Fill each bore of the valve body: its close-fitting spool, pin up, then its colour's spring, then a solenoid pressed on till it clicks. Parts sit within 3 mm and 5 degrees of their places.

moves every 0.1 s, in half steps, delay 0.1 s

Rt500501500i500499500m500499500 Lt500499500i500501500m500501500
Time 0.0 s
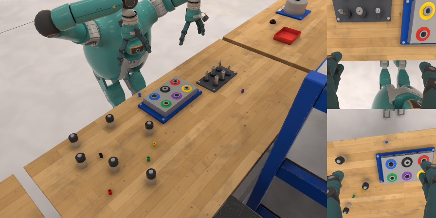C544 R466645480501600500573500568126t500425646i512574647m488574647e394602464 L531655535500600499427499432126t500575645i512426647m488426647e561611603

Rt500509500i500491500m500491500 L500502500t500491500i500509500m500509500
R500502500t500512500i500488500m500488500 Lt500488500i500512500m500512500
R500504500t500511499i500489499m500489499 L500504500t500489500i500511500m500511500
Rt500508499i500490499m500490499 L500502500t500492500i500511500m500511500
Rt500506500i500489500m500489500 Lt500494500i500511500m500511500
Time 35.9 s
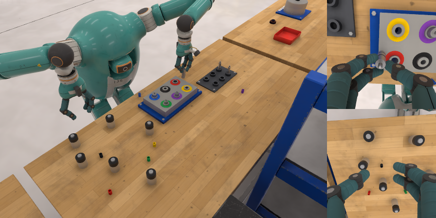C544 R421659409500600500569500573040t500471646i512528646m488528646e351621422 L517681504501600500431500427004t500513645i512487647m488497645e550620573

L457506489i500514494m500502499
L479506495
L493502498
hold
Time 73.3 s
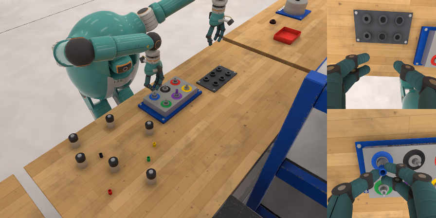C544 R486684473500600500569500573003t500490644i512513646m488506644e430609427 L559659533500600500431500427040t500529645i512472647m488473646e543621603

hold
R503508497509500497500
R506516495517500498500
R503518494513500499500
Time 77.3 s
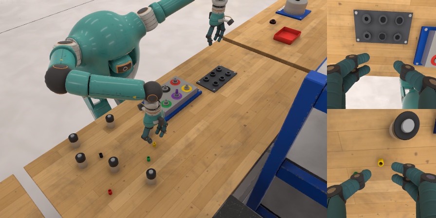C544 R487695409500600500568500573034t500474645i512525647m488525647e413624412 L559659533500600500431500427040t500529645i512472647m488473646e543621603

hold
R501520499t500504500i500496500m500495500
R502538496t500505500i500495500m500494500
R502546496t500505500i500495500m500494500
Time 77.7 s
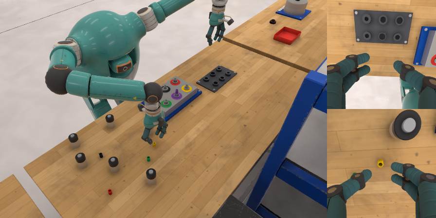C544 R487697409500600500568500573030t500476645i512523647m488523647e414625412 L559659533500600500431500427040t500529645i512472647m488473646e543621603

R501540499t500501500i500499500m500498500
R501530501t500505499i500496499m500496499
R499518501t500502500i500499500m500498500
R500508500t500505499i500496499m500496499
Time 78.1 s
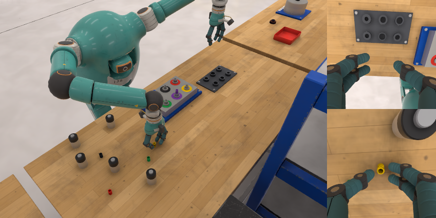C544 R487705409500600500568500573021t500480645i512519646m488518647e415630411 L559659533500600500431500427040t500529645i512472647m488473646e543621603

Rt500500501i500499500m500501500
Rm500501500
hold
Rt500504500i500497501m500496500
Rt500506499i500496500
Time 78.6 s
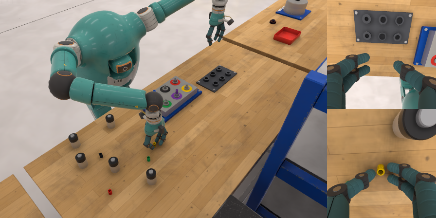C544 R487706409500600500568500573019t500481646i512517646m488518646e415630411 L559659533500600500431500427040t500529645i512472647m488473646e543621603

Rt500506499i500495500m500495500
R499500499t500502500i500498500m500498500
Rt500503499i500498499m500498499
Rt500506497i500495498m500495498
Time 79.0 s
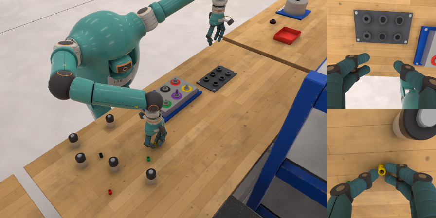C544 R487706408500600500568500573009t500487645i512514647m488513646e415630411 L559659533500600500431500427040t500529645i512472647m488473646e543621603

Rt500509497i500493498m500494498
Rt500507498
Rt500505498
Ri500491497m500498500
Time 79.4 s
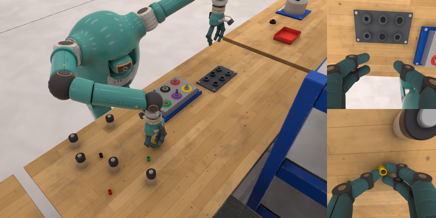C544 R487706408500600500568500573003t500491644i512514647m488508645e415630411 L559659533500600500431500427040t500529645i512472647m488473646e543621603

R501498501
R504492510
R510482523e510482507
R522474545
